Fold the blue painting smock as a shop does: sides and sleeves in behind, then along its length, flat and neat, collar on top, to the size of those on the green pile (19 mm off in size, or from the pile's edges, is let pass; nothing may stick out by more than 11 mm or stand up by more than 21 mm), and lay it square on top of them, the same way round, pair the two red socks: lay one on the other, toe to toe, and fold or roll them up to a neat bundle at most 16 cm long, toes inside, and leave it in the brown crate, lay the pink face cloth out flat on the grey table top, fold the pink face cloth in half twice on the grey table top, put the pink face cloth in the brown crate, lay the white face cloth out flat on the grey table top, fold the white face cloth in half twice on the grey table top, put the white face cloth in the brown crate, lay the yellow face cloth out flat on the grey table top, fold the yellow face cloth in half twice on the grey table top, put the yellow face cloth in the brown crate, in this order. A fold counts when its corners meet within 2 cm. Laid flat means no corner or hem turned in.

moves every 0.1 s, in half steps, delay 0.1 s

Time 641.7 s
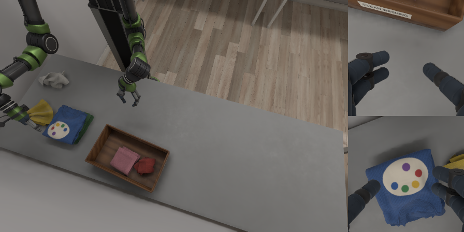C570 R315701308487597480414499552064t500459645i512540647m488540647e331667409 L435704343490591459403500525042t500530646i512471646m488471647e444677442

B497450494
B498457495
B499463496
B498470497
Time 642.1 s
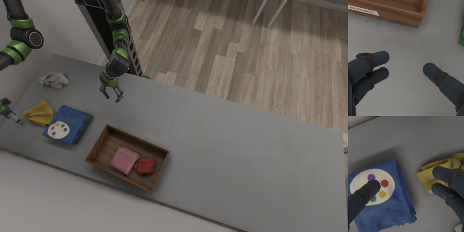C570 R292701316486597480415499553064t500459645i512540647m488540647e309666417 L413704349489591459404501527042t500530646i512471647m488471647e423677448

B498477498
B499485498
B500493499
hold
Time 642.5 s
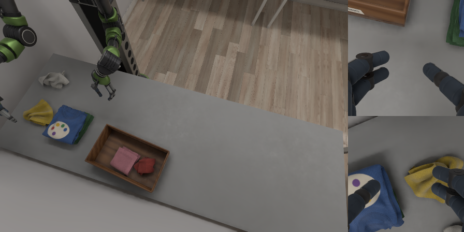C570 R283701320486597480416499554064t500459645i512540647m488540647e298666422 L403704352489591459404501527042t500530646i512471647m488471647e412677451

hold
R497506530500502500500t500505500i500494500m500495500
R483516562500504500500i500490500
R477524587498506498500t500505500i500495500m500495500
